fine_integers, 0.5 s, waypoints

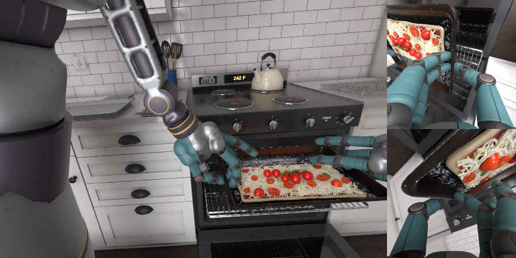R 270 -984 752, 77 -4 -64, 38 83 42, 6, tips 0 -16 231, 37 125 232, 0 19 233, -37 131 230. L 274 -538 753, 19 -49 -85, -1 87 -50, 3, tips 0 18 231, 37 -12 233, 0 -13 233, -37 -124 233. Camera -256 -452 1138, 93 2 -36, -1 -100 -7
26963,-98378,75190,6896,21708,2773,638,0,-1594,23072,3685,12512,23244,0,1874,23254,-3685,13088,23030,27377,-53843,75346,-820,28629,-7579,286,0,1810,23097,3685,-1161,23336,0,-1306,23331,-3685,-12449,23252

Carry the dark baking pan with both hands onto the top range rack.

34044,-98151,66343,7056,21729,2539,0,0,694,21949,3685,12562,23215,0,-1330,21689,-3685,13078,23037,34485,-53631,66823,-654,28623,-7527,0,0,-691,21897,3685,142,22734,0,370,22588,-3685,-12498,23178
